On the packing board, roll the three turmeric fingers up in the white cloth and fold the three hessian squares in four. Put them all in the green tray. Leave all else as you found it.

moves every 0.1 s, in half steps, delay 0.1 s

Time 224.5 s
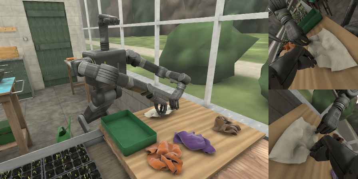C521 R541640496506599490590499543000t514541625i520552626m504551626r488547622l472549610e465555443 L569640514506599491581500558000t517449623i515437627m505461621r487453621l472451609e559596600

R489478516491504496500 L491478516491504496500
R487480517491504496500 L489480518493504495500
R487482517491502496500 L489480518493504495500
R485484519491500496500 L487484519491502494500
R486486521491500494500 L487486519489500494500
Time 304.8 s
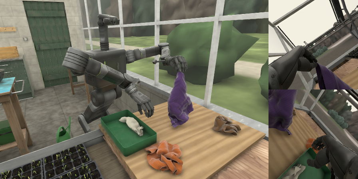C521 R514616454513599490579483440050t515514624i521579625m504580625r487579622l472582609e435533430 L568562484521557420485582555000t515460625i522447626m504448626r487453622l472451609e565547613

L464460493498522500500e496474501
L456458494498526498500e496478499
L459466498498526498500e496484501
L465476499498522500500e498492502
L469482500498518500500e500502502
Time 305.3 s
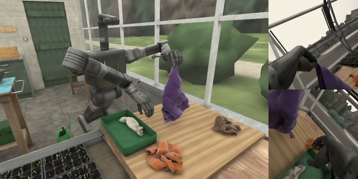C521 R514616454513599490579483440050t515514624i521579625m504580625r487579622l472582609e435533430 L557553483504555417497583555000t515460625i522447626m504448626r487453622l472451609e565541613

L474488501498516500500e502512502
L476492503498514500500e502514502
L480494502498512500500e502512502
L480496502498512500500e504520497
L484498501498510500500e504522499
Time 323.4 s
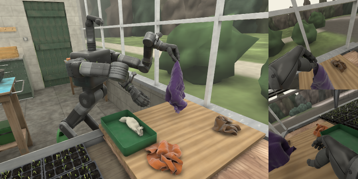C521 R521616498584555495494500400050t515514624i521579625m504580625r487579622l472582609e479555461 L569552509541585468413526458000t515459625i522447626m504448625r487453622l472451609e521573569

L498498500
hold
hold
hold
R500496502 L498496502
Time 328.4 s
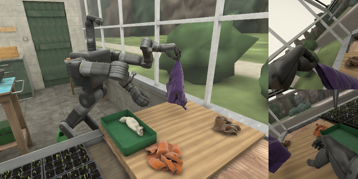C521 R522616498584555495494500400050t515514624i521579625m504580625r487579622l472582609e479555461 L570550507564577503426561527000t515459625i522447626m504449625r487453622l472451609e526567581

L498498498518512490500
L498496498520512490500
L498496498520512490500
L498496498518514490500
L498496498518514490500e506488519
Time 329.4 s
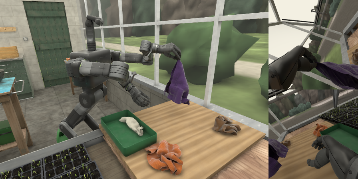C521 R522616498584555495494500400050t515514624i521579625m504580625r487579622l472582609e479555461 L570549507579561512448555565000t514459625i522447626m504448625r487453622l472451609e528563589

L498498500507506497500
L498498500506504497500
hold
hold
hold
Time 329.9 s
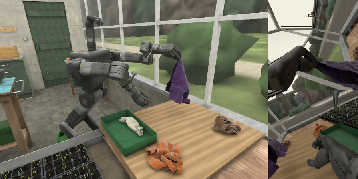C521 R522616498584555495494500400050t515514624i521579625m504580625r487579622l472582609e479555461 L570549507581557512452553570000t514459625i522448626m504448625r487453622l472451609e528563590

hold
hold
hold
hold
hold
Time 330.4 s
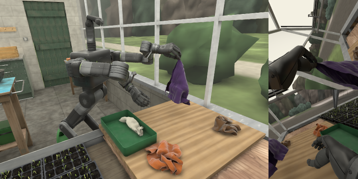C521 R522616498584555495494500400050t515514624i521579625m504580625r487579622l472582609e479555461 L570549507581557512452553570000t514459625i522448626m504448625r487453622l472451609e528563590

hold
hold
hold
hold
hold
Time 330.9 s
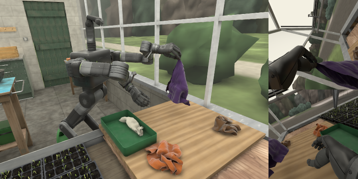C521 R522616498584555495494500400050t515514624i521579625m504580625r487579622l472582609e479555461 L570549507581557512452553570000t514459625i522448626m504448625r487453622l472451609e528563590

hold
hold
hold
hold
hold
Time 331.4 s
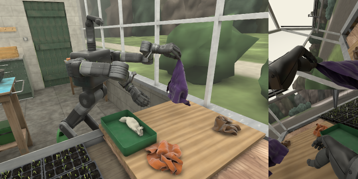C521 R522616498584555495494500400050t515514624i521579625m504580625r487579622l472582609e479555461 L570549507581557512452553570000t514459625i522448626m504448625r487453622l472451609e528563590

hold
R504496501500504498500t500503500i500497500m500497500r500497500l500498500e506490509 L495498497500498500500
R511492502500506498500t500505500i500495500m500495500r500495500l500496500e508486519 L495498493500496500500
R519486504500510498500t500501500i500500501m500500501r500496500l500496500e511478524 L493496487500494498500
R525482505500512498500t501505500i500498500m500499500e511482526 L493496483500492498500
R527484505500514498500t500501500i500498500m500498500e510492522 L493500483500490498500
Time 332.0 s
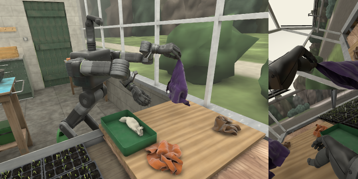C521 R525614499584553490488500401045t515517624i521577626m504577626r488575622l472578609e481552466 L570549505581557515450553569000t514459625i522448626m504448625r487453622l472451609e528562586

R527480505500514498500t500502500e509486527 L493496483500490498500
R525482505500514498500t500506499i500495499m500497499e510480533 L493498483502492498500
R528482507499514496500t500500501i500499500m500499500e510484531 L491496483502492498500
R528484507500514498500t500499500i500501500e509500525 L493500483500490498500
R529480504500514498500e507514517 L493496483500490498500
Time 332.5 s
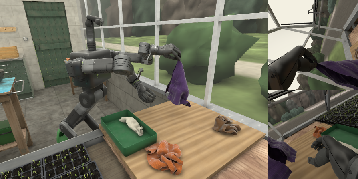C521 R533610500583551478475500403037t515521624i521573625m504574625r488575622l472577609e483549473 L568549500580556522445553564000t514459625i522447626m504448625r487453622l472451609e526560578

R527482505500514498500t500499500e507526513 L492498481502492498500
R525484503499514496500e504520511 L492498481502492498500
R519486502499510496500e505510515 L493496487500492498500
R511490504500506498500 L495498493
R505494503 L497498496500498500500
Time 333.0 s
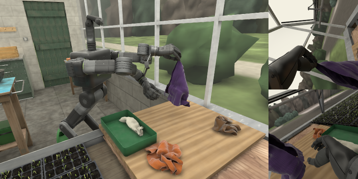C521 R540606500581550469464500407040t515519625i521574625m504574625r488575622l472577609e485552477 L567549496579554529441554560000t514459625i522447626m504449625r487453622l472451609e523559571

hold
hold
hold
hold
hold
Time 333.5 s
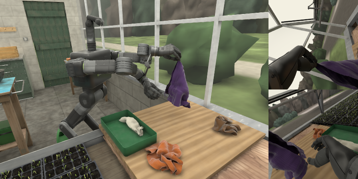C521 R540606500581550468463500407040t515519625i521574625m504574625r488575622l472577609e485552477 L567549496579554529441554560000t514459625i522447626m504449625r487453622l472451609e523559571

hold
hold
hold
hold
hold
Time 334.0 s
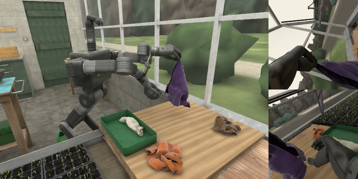C521 R540606500581550468463500407040t515519625i521574625m504574625r488575622l472577609e485552477 L567549496579555529441554560000t514459625i522447626m504449625r487453622l472451609e523559571

hold
hold
hold
hold
hold
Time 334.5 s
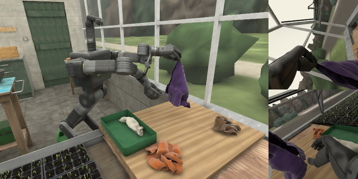C521 R540606500581550468463500407040t515519625i521574625m504574625r488575622l472577609e485552477 L567549496579555529441554560000t514459625i522447626m504449625r487453622l472451609e523559571

hold
hold
hold
hold
hold
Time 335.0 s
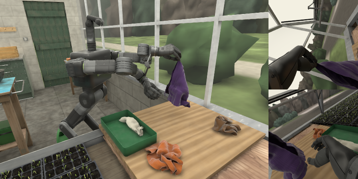C521 R540606500581550468463500407040t515519625i521574625m504574625r488575622l472577609e485552477 L567549496579555529441554560000t514459625i522447626m504449625r487453622l472451609e523559571

hold
hold
hold
R504500497
R509504494e499514496
R513506493e499520494
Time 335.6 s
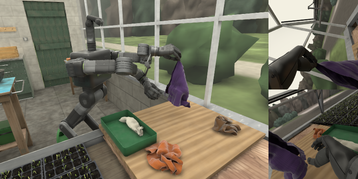C521 R542606500581550468463500407040t515519625i521574625m504574625r488575622l472577609e485553476 L567549496579555529441554560000t514459625i522447626m504449625r487453622l472451609e523559571

R517508491e499520496
R520508488e499518496
R520508488e499520496
R518508490e500520498
R519510492e500520500
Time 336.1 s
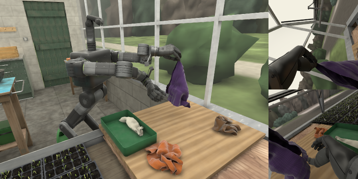C521 R547609497580550468463500407040t515519625i521574625m504574625r488575622l472577609e484558475 L567549496579555529441554560000t514459625i522447626m504449625r487453622l472451609e523559571

R522508496e501522504
R522510500e502522508
R522510498e502520508
R520510496e499522504
R519510494e499522504
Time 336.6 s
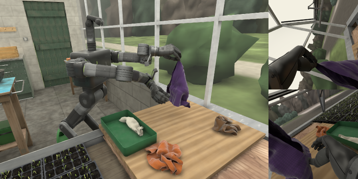C521 R554613496580550468463500407040t515519625i521574625m504574625r488575622l472577609e484564476 L567549496579555529441554560000t514459625i522447626m504449625r487453622l472451609e523559571

R519510492e499520504
R513508493e498518502
R507504497e498516500
hold
hold
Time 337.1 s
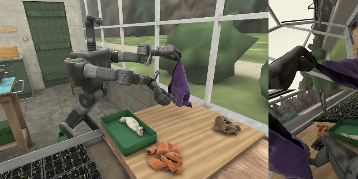C521 R557615494580550468463500407040t515519625i521574625m504574625r488575622l472577609e484568477 L567549496579555529441554560000t514459625i522447626m504449625r487453622l472451609e523559571

hold
hold
hold
hold
hold
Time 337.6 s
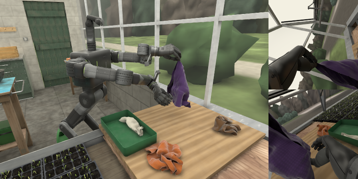C521 R557615494581550468463500407040t515519625i521574625m504574625r488575622l472577609e484568477 L567549496579555529441554560000t514459625i522447626m504449625r487453622l472451609e523559571

hold
hold
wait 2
R496496503
R495494507e498512500
R494492511e498516502
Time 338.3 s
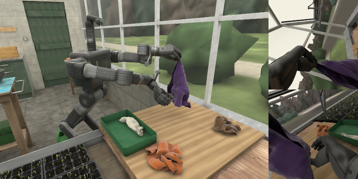C521 R557614495581550468463500407040t515519625i521574625m504574625r488575622l472577609e484569477 L567549496579555529441554560000t514459625i522447626m504449625r487453622l472451609e523559571

R492492512e498514502
R493492516
R497494517
R503498516
R509502513
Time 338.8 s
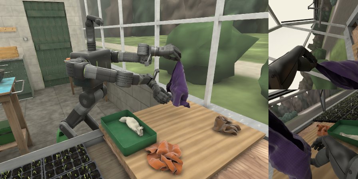C521 R557613499581550468463500407040t515519625i521574625m504574625r488575622l472577609e484571479 L567549496579555529441554560000t514459625i522447626m504449625r487453622l472451609e523559571

R511504504
R512506498
R507504497
R504502497
hold
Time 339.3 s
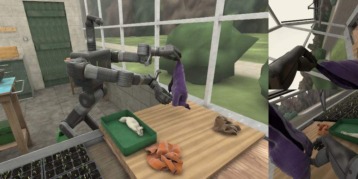C521 R560615499581550468463500407040t515519625i521574625m504574625r488575622l472577609e485572481 L567549496579555529441554560000t514459625i522447626m504449625r487453622l472451609e523559571

hold
hold
hold
hold
hold
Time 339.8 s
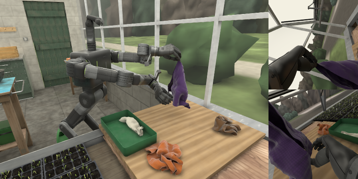C521 R560615499581550468463500407040t515519625i521574625m504574625r488575622l472577609e485572481 L567549496579555529441554560000t514459625i522447626m504449625r487453622l472451609e523559571

hold
hold
hold
hold
hold
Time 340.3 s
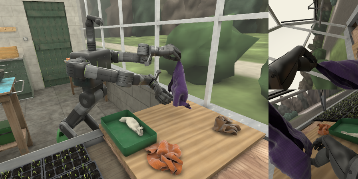C521 R560615499581550468463500407040t515519625i521574625m504574625r488575622l472577609e485572481 L567549496579555529441554560000t514459625i522447626m504449625r487453622l472451609e523559571

hold
hold
hold
hold
hold
hold
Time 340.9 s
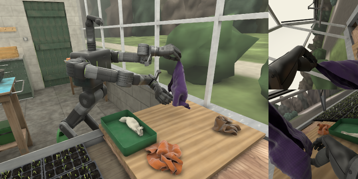C521 R560615499581550468463500407040t515519625i521574625m504574625r488575622l472577609e485572481 L567549496579555529441554560000t514459625i522447626m504449625r487453622l472451609e523559571

hold
hold
hold
hold
hold
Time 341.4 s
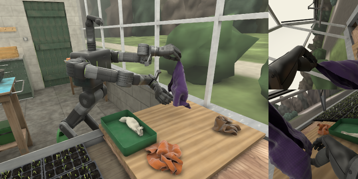C521 R560615499581550468463500407040t515519625i521574625m504574625r488575622l472577609e485572481 L567549496579555529441554560000t514459625i522447626m504449625r487453622l472451609e523559571

hold
hold
R491494498t500497500i500502500m500503500r500502500l500502500
R482490493
R472484491i500502500
R464482491r500501500
